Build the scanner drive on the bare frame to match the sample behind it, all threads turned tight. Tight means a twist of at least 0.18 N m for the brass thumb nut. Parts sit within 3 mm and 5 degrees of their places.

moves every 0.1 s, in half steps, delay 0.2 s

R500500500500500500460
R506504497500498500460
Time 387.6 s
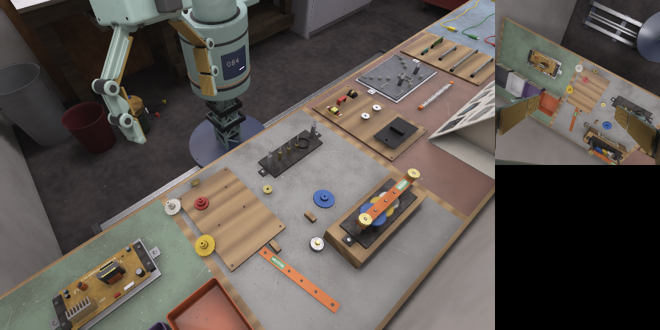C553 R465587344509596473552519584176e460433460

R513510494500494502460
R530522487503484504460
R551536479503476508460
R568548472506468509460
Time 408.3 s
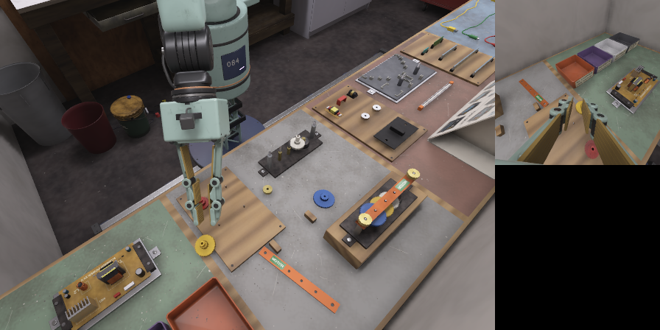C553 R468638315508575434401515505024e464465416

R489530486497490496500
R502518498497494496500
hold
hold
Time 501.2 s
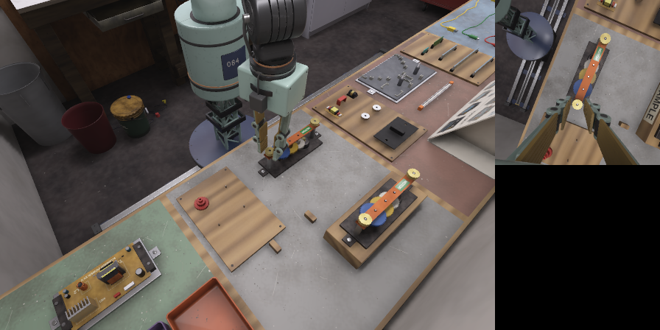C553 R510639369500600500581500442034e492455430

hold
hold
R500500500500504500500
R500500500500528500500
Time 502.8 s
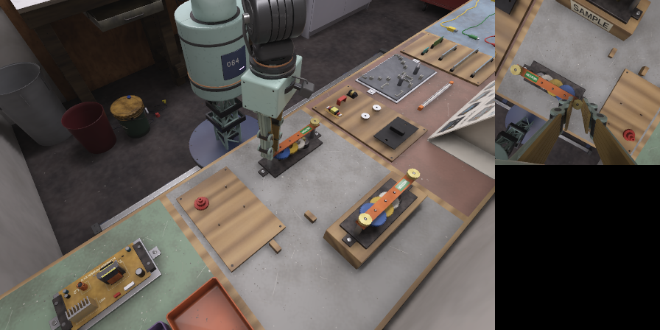C553 R510639369500600500439500421023e492455431

R500500500500580500500
R500500500500580500500
R500500500500578500500
R500500500500578500500
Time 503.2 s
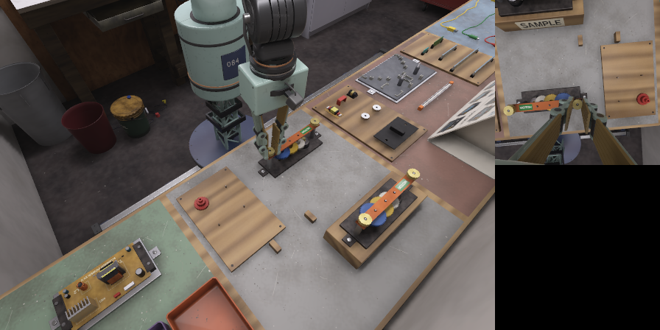C553 R510639369500600500405500470023e492455431

R500500500500580500500
R500500500500580500500
R500500500500578500500
R500500500500578500500
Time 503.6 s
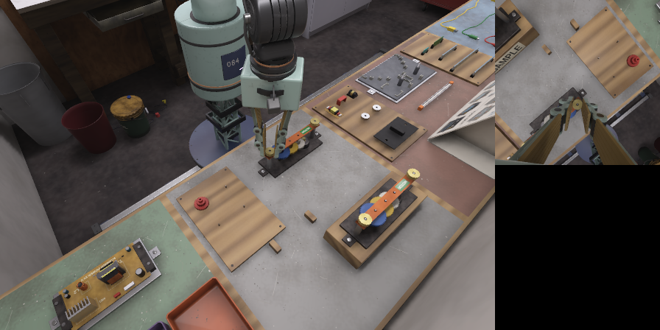C553 R510639369500600500405500530023e492455431

R500500500500578498500
R500500500500580500500
R500500500500580500500
R500500500500578500500
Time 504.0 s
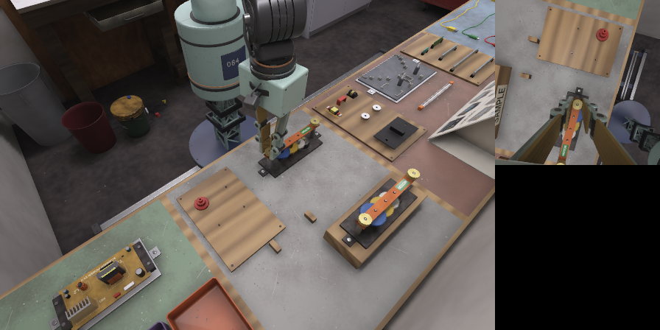C553 R510639369500600500439500579023e492455430

R500500500500578498500
R500500500500578500500
R500500500500580500500
R500500500500580500500
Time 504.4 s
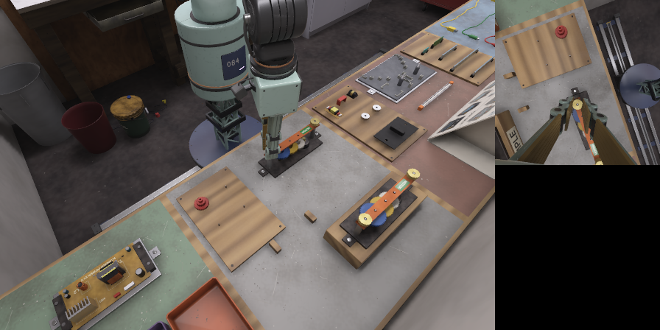C553 R509639369500600500495500600023e492455430

R500500500500578498500
R500500500500578500500
R500500500500580500500
R500500500500580500500
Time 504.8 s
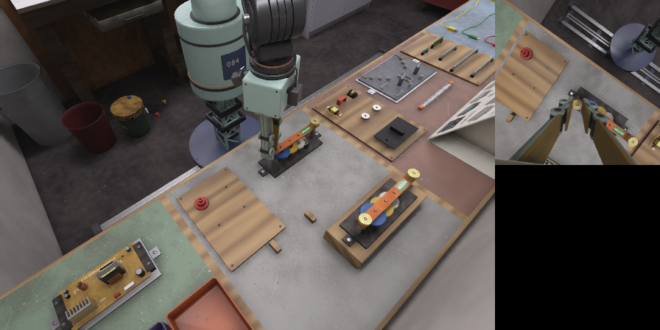C553 R509639370500600500560500580023e492455430

R500500500500576500500
R500500500500550500500
R500500500500520500500
hold
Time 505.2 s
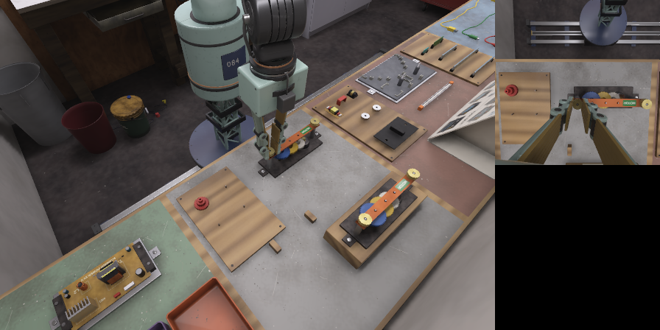C553 R509639370500600500588500547023e492455430

hold
R500500500500500500511
hold
hold
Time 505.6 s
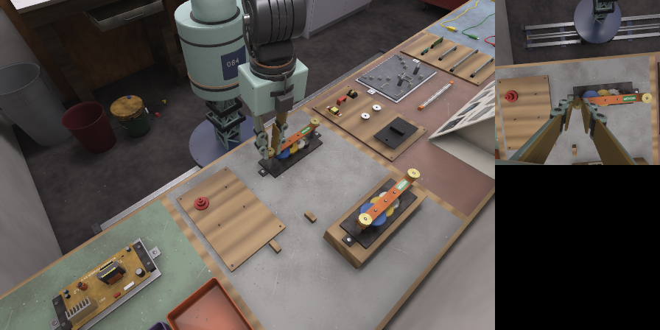C553 R509639370500600500589500545023e492455430

hold
R500500500500496500500
R500500500500472500500
R500500500500440500500
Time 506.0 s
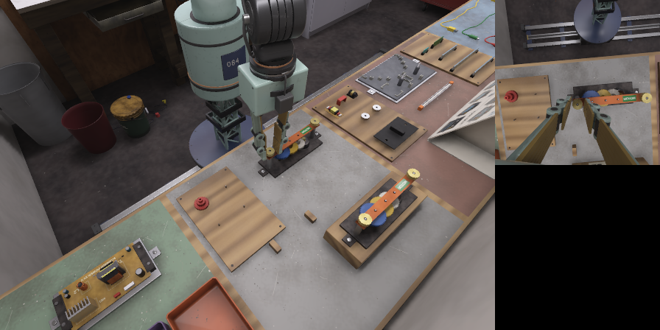C553 R509639370500600500587500548034e492455430

R500500500500424500500
R500500500500422500500
R500500500500420500500
R500500500500420500500
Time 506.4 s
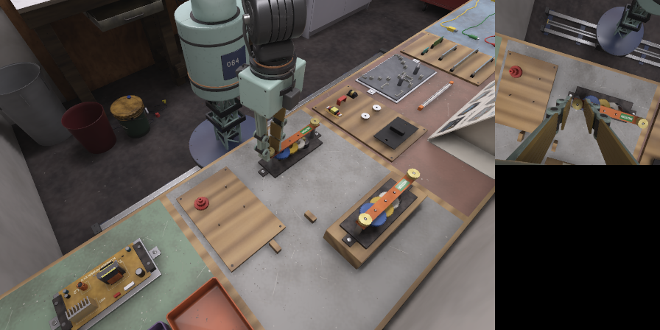C553 R509639370500600500548500588034e492455430

R500500500500420500500
R500500500500422500500
R500500500500422500500
R500500500500420500500
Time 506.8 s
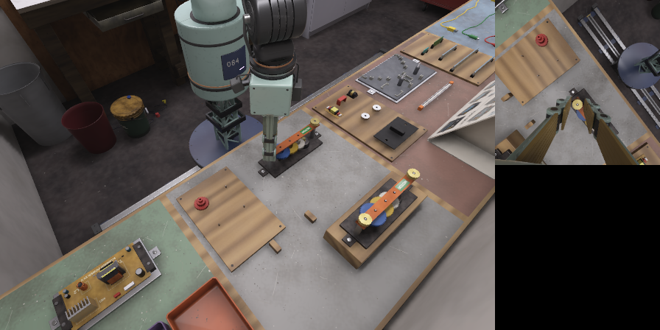C553 R509639370500600500496500600034e492455430

R500500500500420500500
R500500500500422500500
R500500500500422500500
R500500500500422500500
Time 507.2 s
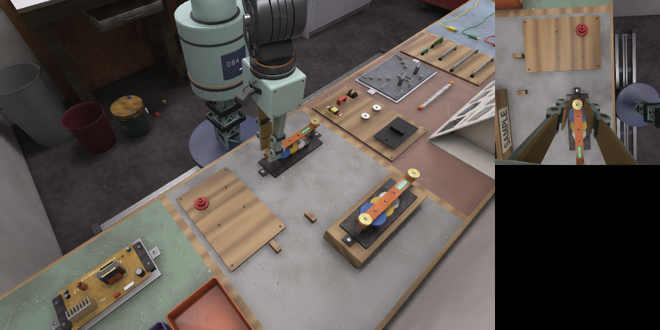C553 R509640370500600500439500579034e492455430

R500500500500422500500
R500500500500420500500
R500500500500420500500
R500500500500422500500
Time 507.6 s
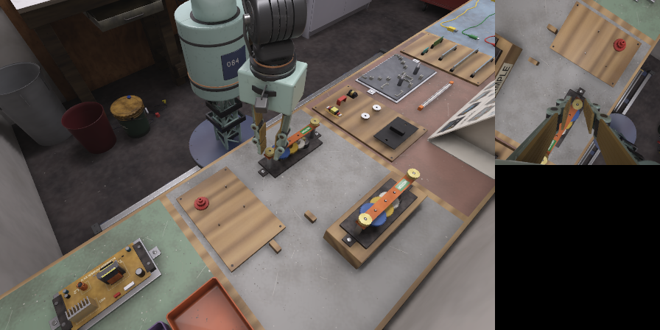C553 R510640369500600500403500523034e492455430

R500500500500422500500
R500500500500420500500
R500500500500422500500
R500500500500422500500
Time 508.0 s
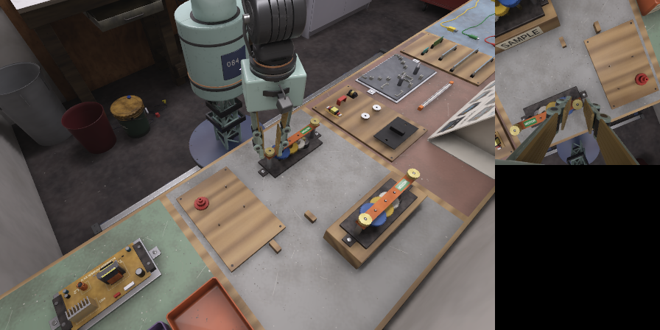C553 R510640369500600500407500463034e492455430

R500500500500422500500
R500500500500420500500
R500500500500420500500
R500500500500422500500
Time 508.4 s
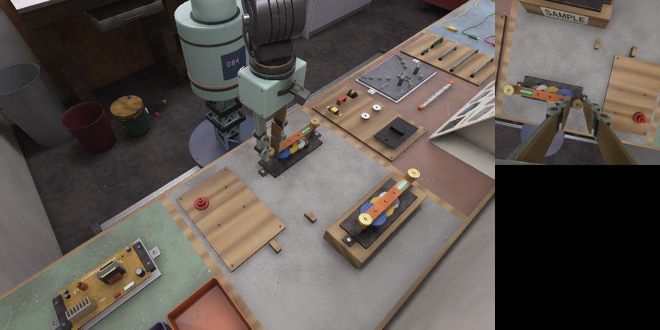C553 R510639370500600500439500421034e491455430

R500500500500422500500
R500500500500420500500
R500500500500420500500
R500500500500422500500
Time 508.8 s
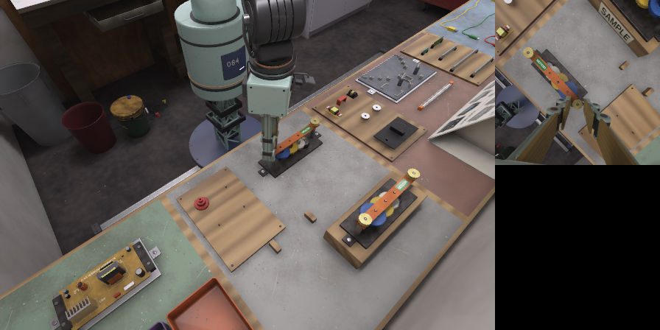C553 R510639370500600500503500400034e492455430

R500500498500422500500
R500500498500422500500
R500500500500420500500
R500500500500424500500
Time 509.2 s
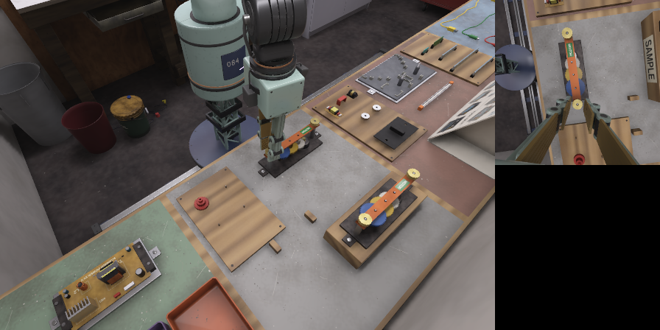C553 R509640369500600500560500420034e492456430

R500500500500448500500
hold
hold
R500500500500502500480
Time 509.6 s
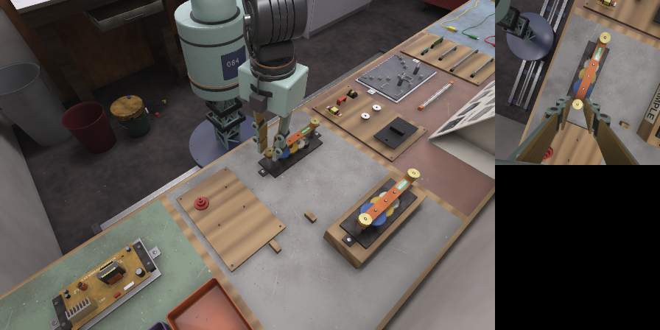C553 R509639369500600500582501442034e492456430

hold
hold
hold
hold
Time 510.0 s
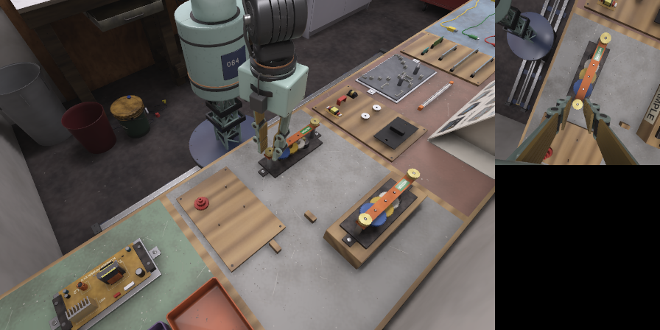C553 R509639369500600500581500442025e492456430

hold
R500500500500502500500
R500500500498526500500
R500500500498560500500
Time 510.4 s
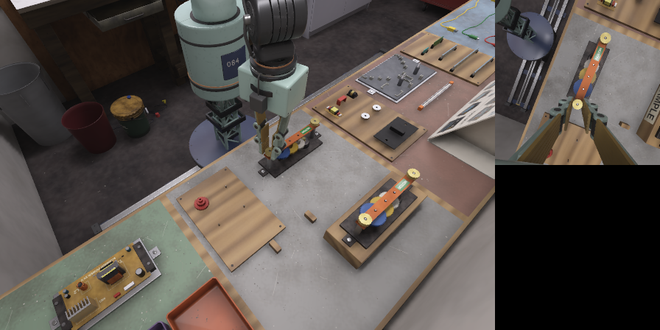C553 R509640369500600500579500439024e492456430

R500500500500576498500
R500500500502578498500
R500500500500580500500
R500500500498580502500
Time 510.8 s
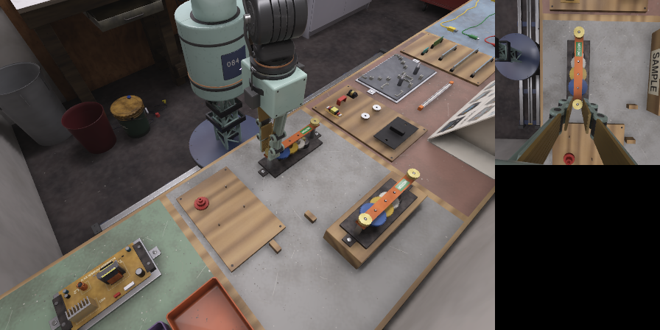C553 R509640369501600501541500409024e491455430

R500500500500578500500
R500500500499578496500
R500500500500580500500
R500500500501580504500
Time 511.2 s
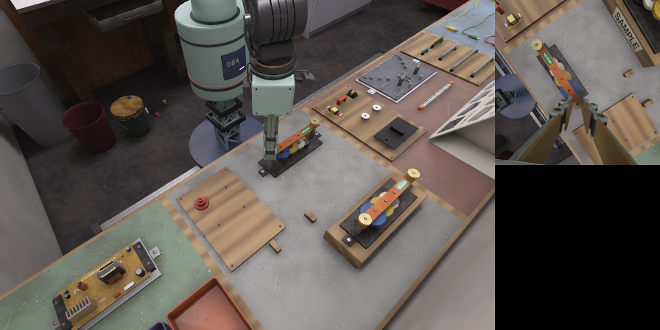C553 R509640370501600500481500402024e491455430

R502500500500578500500
R500500500499580496500
R500500500500580498500
R500500498500580502500
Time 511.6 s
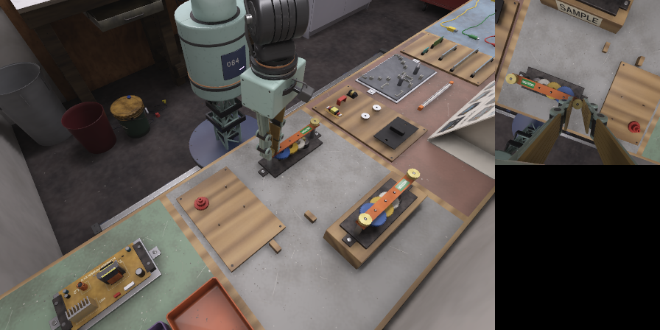C553 R509640370501600500428500430024e491455430

R500500498500578500500
R500500500498578498500
R500500500500580500500
R500500498500580500500
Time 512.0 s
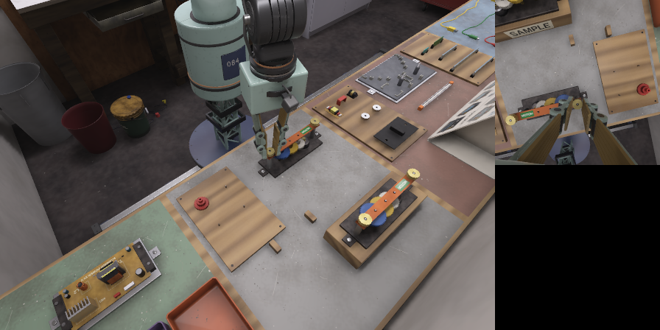C553 R510640370500600500401500484024e492455430

R500500498500578500500
R500500500500578500500
R500500500500580500500
R500500498500580500500
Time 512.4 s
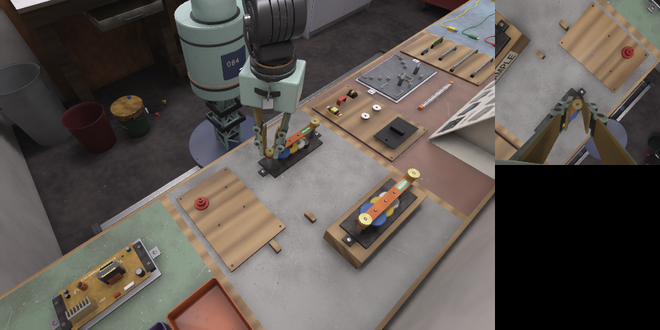C553 R510640370500600500410500543024e492455430

R500500498500578500500
R500500500500580500500
R500500500500580500500
R500500500500578500500
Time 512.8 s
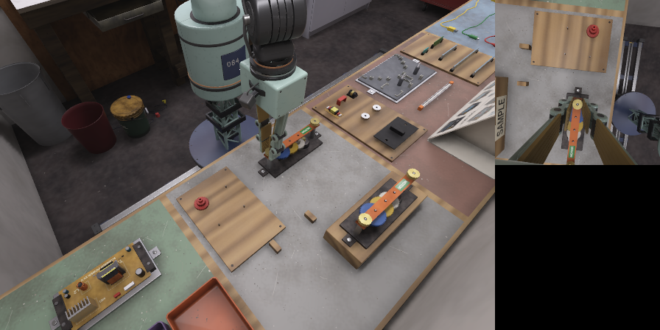C553 R510640370500600500452500588024e492455430

R500500500500578500500
R500500500500580500500
R500500500500580500500
R500500500500578500500
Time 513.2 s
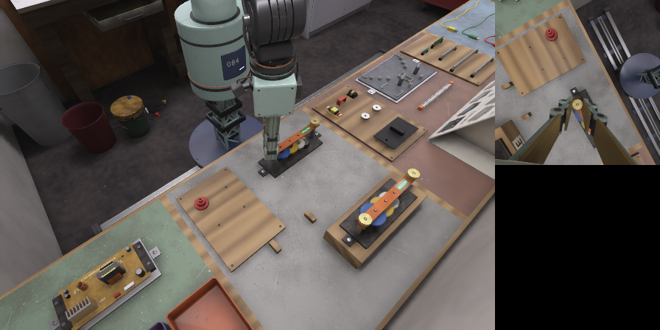C553 R510640369500600500510500599024e492455430

R500500500500578500500
R500500500500580500500
R500500500500580500500
R500500500500576500500
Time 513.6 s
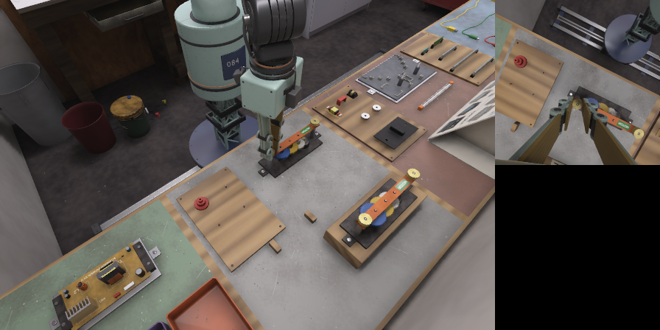C553 R510640369500600500571500570024e492455430

R500500500500552500500
R500500500500520500500
hold
hold
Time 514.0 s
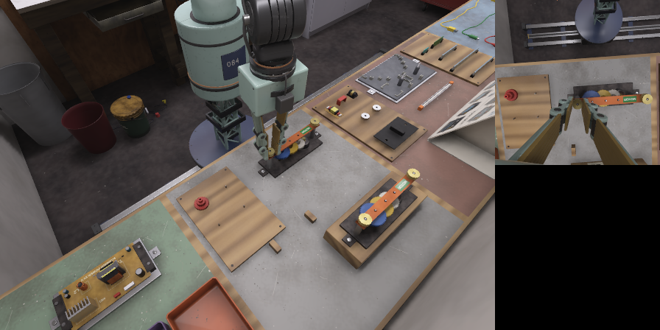C553 R510640369500600500589500545024e492455430

R500500500500500500510
hold
hold
hold
R500500500500486500500
